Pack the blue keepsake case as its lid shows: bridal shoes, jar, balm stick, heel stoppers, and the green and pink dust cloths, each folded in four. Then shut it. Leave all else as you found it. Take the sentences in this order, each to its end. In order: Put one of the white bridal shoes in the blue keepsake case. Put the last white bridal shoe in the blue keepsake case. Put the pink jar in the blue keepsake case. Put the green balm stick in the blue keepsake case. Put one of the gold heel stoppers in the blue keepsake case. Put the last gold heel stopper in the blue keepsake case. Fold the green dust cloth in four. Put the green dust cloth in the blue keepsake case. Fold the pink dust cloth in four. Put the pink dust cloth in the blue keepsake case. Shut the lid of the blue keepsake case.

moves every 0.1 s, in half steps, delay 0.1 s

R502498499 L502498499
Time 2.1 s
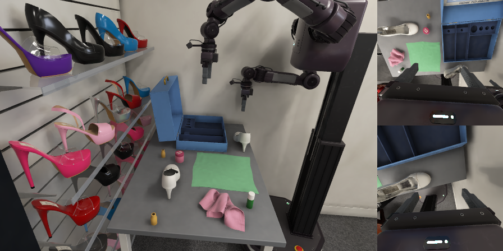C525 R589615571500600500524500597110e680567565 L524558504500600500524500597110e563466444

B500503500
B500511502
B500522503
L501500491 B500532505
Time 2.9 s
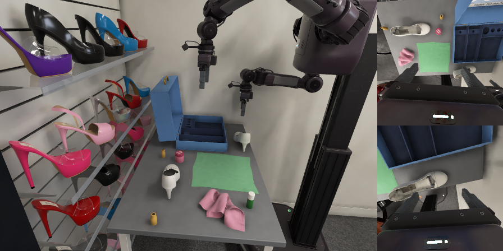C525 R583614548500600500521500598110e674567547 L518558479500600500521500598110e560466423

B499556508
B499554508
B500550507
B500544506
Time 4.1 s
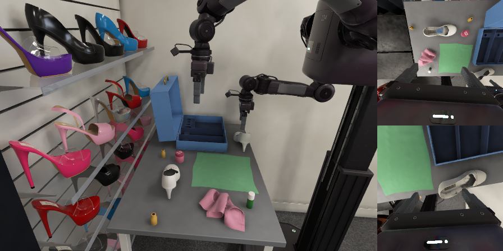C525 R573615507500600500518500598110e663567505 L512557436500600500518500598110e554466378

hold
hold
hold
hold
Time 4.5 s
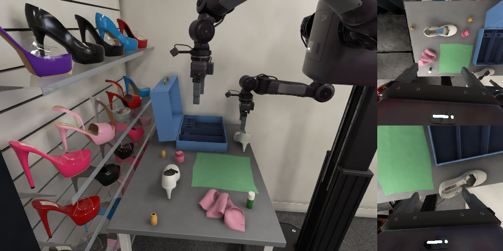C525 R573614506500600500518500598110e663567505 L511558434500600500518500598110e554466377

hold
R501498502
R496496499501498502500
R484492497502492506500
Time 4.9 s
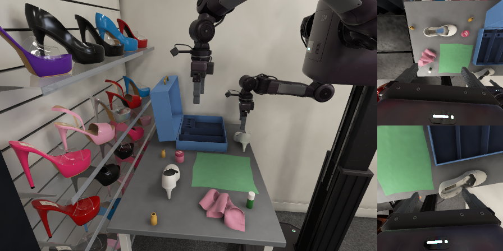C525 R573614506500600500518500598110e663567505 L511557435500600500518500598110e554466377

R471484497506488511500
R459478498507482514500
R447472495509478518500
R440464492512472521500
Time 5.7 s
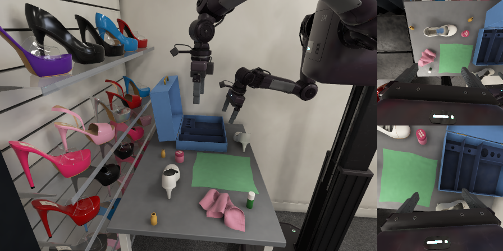C525 R550601503471595511483484597110e651569519 L511558434500600500518500598110e554466377

R434444477523452528500
R443446476526448525500
R452450479529448522500e432472565
R461458486530448519500e431462569
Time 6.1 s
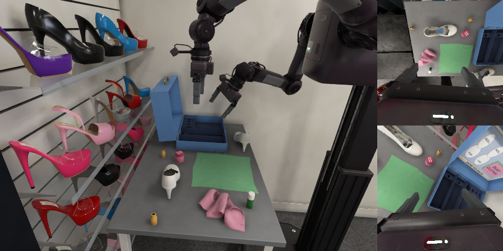C525 R536590497449585513455461580110e638566534 L511558435500600500518500598110e554466377

R471468496533448516500e437452573
R482478509537448508500e440446575
R492484520537452504500e446436570
R500490523532456499500e453428566
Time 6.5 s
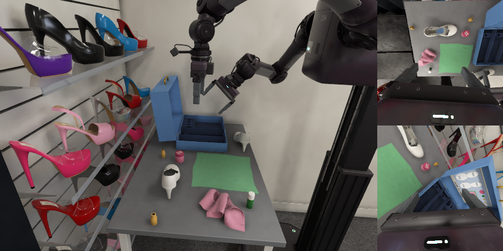C525 R529583498436576512434438544110e624556550 L511558434500600500518500598110e554466377

R507496514524458496500e460428559
R515500505517462494500e465426551
R523504500511466490500e469426545
R530508506507470485500e476426540
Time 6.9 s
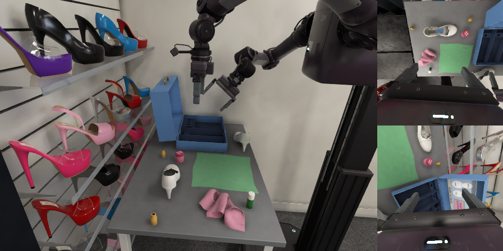C525 R531583501436577505424436511110e616539564 L511558435500600500518500598110e554466377

R538514518507474483500e488424538
R547518530505480479500e496424537
R553518541505486477500e502428529
R557516547504490475500e510432528
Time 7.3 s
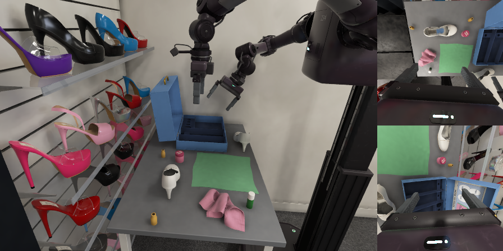C525 R540587506447585498415447494110e613523573 L511558435500600500518500598110e554466377

R561514552501494474500e520438525
R563510552499498475500e524442521
R564508549499500473500e526452518
R565506545497504473500e526458514
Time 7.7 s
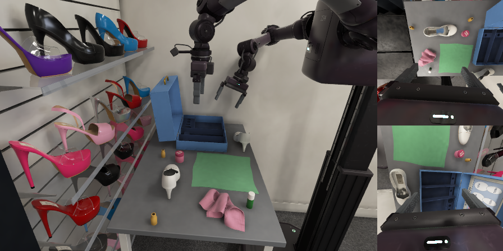C525 R553590517464593497407464490110e618508579 L511557435500600500518500598110e554466377

R565504538496506476500e527462511
R562500531494508479500e529468511
R559498523493508479500e528476507
R555498517491508480500e525482506
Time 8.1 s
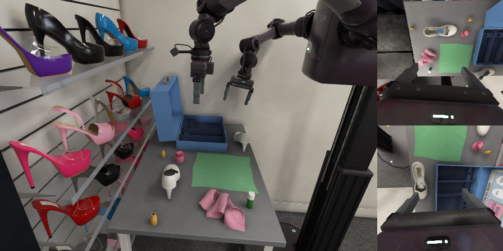C525 R566590526481598495402481496110e626500581 L511557435500600500518500598110e554466377

R548498510490510483500e523486505
R544496505490508484500e520488503
R539494503491506486500e516492503
R533496499492506490500e511494502
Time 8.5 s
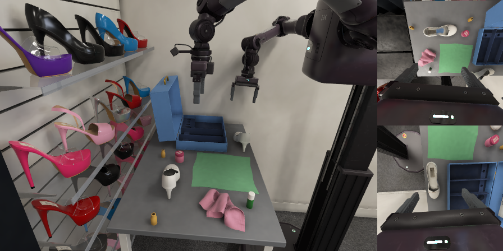C525 R577590528493599488400493503110e633497583 L511557435500600500518500598110e554466377

R527496497493506492500e511496502
R520496497495504493500e507498502
R514498497496502495500e501498502
R509498497e496496499
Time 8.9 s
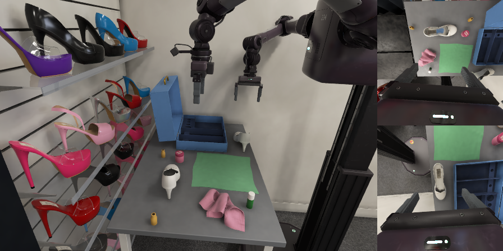C525 R582589528498599483400500507110e637496583 L511557435500600500518500598110e554466377

R503498497
hold
hold
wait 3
R505496496
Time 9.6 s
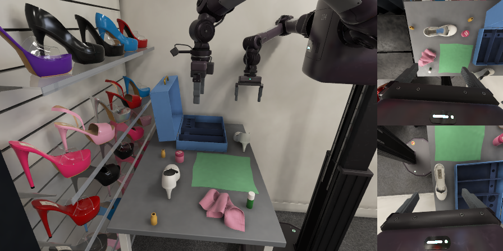C525 R582589528499598482400500507110e637495583 L511558435500600500518500598110e554466377

hold
hold
hold
R501504497e494506500 L503504497e499510504
R501514497e494516500 L503514497e499520504
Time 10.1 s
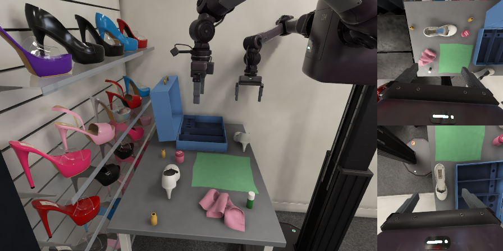C525 R582589528499598482400500507110e638495583 L511557435500600500518500598110e554466377

R501526497e494528500 L501528497e498532505
R503540497e491536499 L501540497e496540506
R501552497e489540500 L501552497e496548506
R502548499e491542499 L503548497e496548506
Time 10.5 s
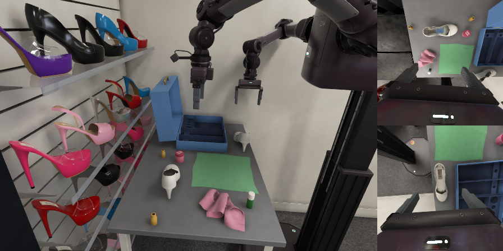C525 R582595527499598482400500507110e637501583 L511564435500600500518500598110e554472377

R502540499e496542499 L503542497e497544503
R503534497e496538499 L503534497e498540505
R503536497e494538500 L503534497e498540505
R501536497e494538500 L501536497e498540505
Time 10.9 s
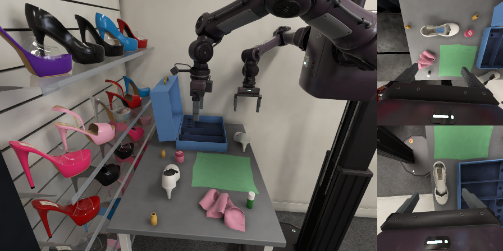C525 R582605528499598482400500507110e637510583 L511574435500600500518500598110e554481377

R502534499e494536500 L501536497e498538505
R502534499e494534500 L502534499e498538505
R501534497e494534500 L504532499e499536504
R501534497e494538500 L503536497e499538504
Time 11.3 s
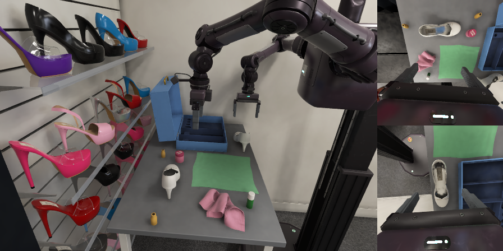C525 R582613528499598482400500507110e637518583 L511582435500600500518500598110e554490377

R503538497e494540500 L503538497e498542505
R504534499e496538499 L501534497e498540505
R502522499e498534501 L501524497e501532504
R501508497
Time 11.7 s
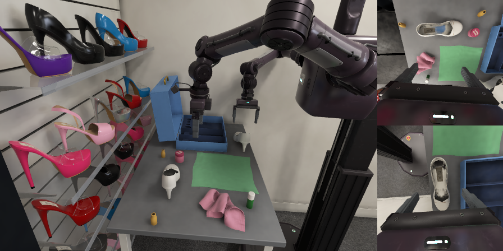C525 R582622527499598482400500507110e637527583 L511590435500600500518500598110e554498377

hold
hold
hold
hold
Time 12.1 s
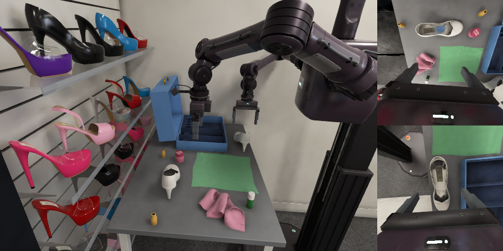C525 R582623527499598482400500507110e637529583 L511591435500600500518500598110e554500377

R502522499500502500494
R502548499
R502570499503500501500
R499582498503500501500
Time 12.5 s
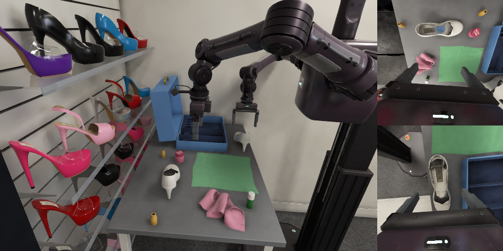C525 R582628527499598482400500508110e636530583 L511591435500600500518500598110e554500377

R501584497500500500494
R502578499
R502558499501500502494
R502534499
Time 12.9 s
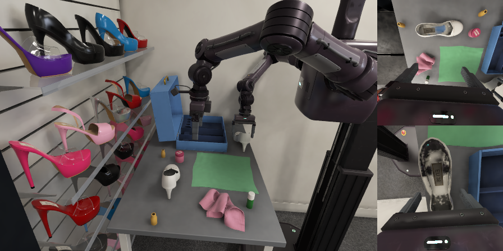C525 R582646528499599483400501508098e627534582 L511591435500600500518500598110e554500377

R502514499501500502494
hold
R501498497500500500496
hold
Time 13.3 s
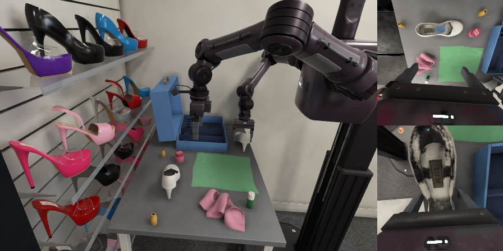C525 R582651528498599483400499508086e625536581 L511591435500600500518500598110e554500377

R502498499500500500494
hold
R503500497500500500494
hold
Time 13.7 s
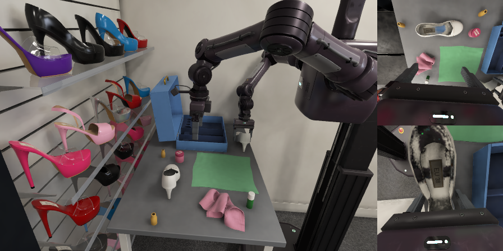C525 R582651528498599483400500508076e625536581 L511591435500600500518500598110e554500377

R502498499500500500494
hold
R501498497500500500494
R501500497
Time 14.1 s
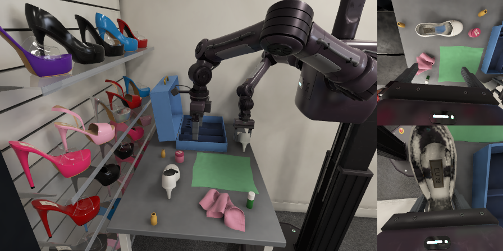C525 R582651528498599483400500508064e625536581 L511591435500600500518500598110e554500377

R501500497500500500494
hold
hold
hold
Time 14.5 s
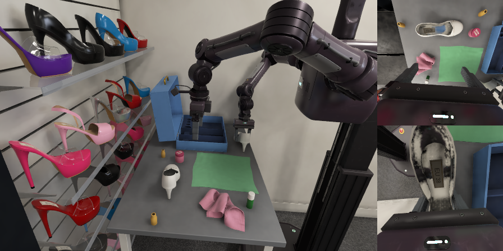C525 R582651528499599483400500508056e625536581 L511591435500600500518500598110e554500377

R502498499500500500494
hold
R502498499500500500504
hold
R501496497502500499504
R501482497
R501462497
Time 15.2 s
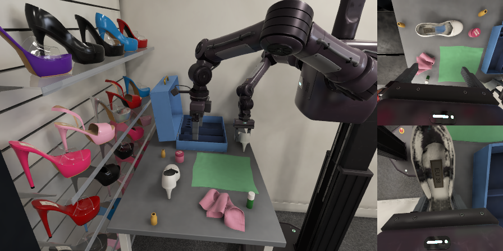C525 R582650528499599483400500508054e625536581 L511591435500600500518500598110e554500377

R499438498501502502500
R495424498501506502500
R480436503500516500500
R463456509500528500500
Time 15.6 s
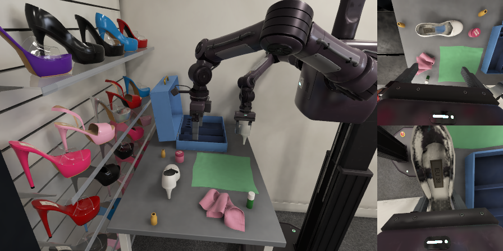C525 R581637528497599484401499511054e631533582 L511591435500600500518500598110e554500377

R453468511500534500500
R451472511500534500500
R452478513500534500500
R453484511500536500500
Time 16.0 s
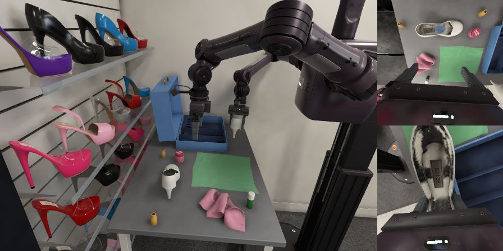C525 R571631531494599484407500536054e629531582 L511591435500600500518500598110e554500377

R453490511501536502500
R453494512501534502500
R452496513501534502500
R453496512500536500500
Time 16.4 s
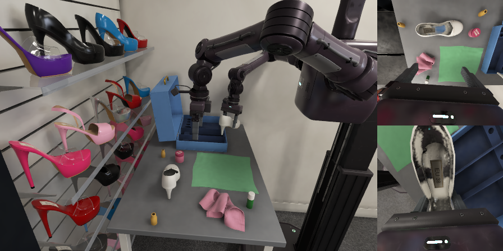C525 R560629534489599486420500559054e624531581 L511591435500600500518500598110e554500377

R453496512500536500500
R453496512501536502500e462498488
R453498512501534502500e462494488
R453496512501534502500
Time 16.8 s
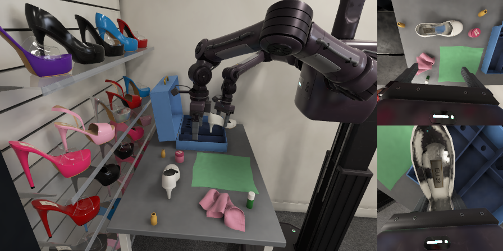C525 R549630537486598490439499579054e618531579 L511591435500600500518500598110e554500377

R453496512500536500500
R455496512500536500500
R455498512500534500500
R454500514501534502500
